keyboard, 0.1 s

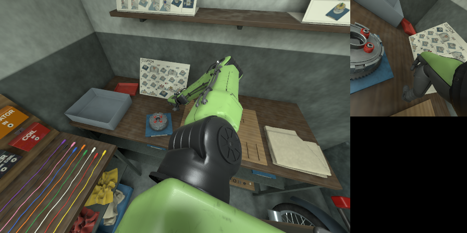R -13 658 601, 8 98 15, -69 -5 72, 32, tips 15 15 111, 15 79 111, 7 44 74, -10 40 66. Base. Head -66 52. Camera 729, 0 79 61, 100 0 0

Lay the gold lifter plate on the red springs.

> d18 f3 w8 k1 q1 j1 thumb 0 1 1 index -1 1 2
